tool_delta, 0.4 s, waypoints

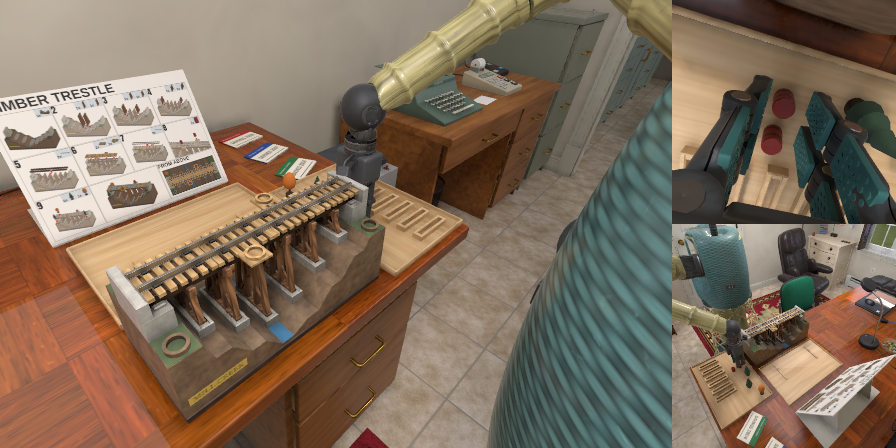R 61 464 703, 0 100 1, -72 0 70, 30. Base. Camera 525, 3 58 81, 100 -4 0

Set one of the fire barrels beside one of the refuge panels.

R499500529 B500500500
